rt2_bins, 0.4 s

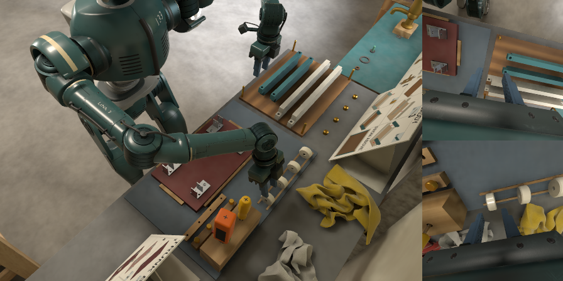R 592 18 89, 29 0 -96, -2 100 0, 35. L 324 314 195, 0 -2 -100, -1 100 -2, 40. Base. Camera 754 -457 963, -37 45 -81, 75 66 2

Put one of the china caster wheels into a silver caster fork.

0 128 128 120 128 128 128 174 128 128 128 128 128 128 163 128 128 128
